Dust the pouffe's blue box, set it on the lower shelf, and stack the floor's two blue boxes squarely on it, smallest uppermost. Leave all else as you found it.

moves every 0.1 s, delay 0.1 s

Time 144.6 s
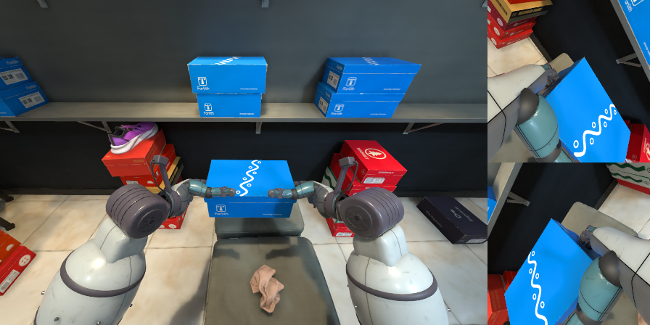C539 R523604349411529535546558568119t521456630i530659630m506661631e581653230 L481604349589529534545443431119t521544630i530341630m506339631e395646238 E500538

R482462541 L523462539500510491500e515484553
R481460540 L522460538
R479458537 L520458536
R478457535 L518457534501511492500
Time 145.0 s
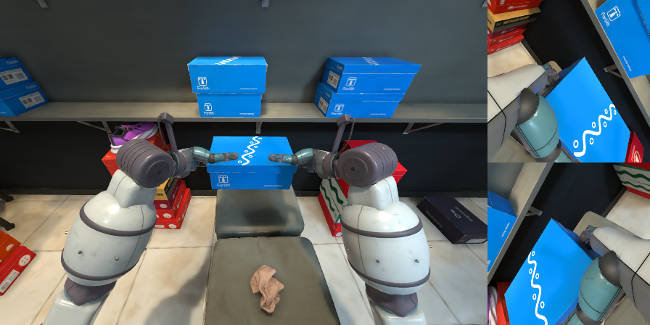C539 R524589367411529535546558568119t521456630i530659630m506661631e582644256 L482589367589529534545442432119t521544630i530341630m506339631e399637262 E500538

R476455533 L517455532m501531512
R475454532i500489507 L516454530
R473452529 L514453527i500511507
R471451526 L512451525
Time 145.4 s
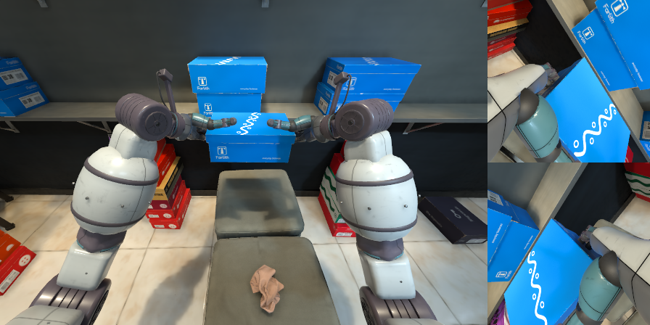C539 R523571381411529535545558567119t521456630i530659630m506661631e580631277 L481570382590530533544442431119t521544630i530341630m506339631e402624282 E500538

R469449523 L510450522e511470532
R468448521e482465537 L509449520i500511507e510469530
R466448518e495461534 L507448517m501532511
R465448515m501470511e494461532 L506448515
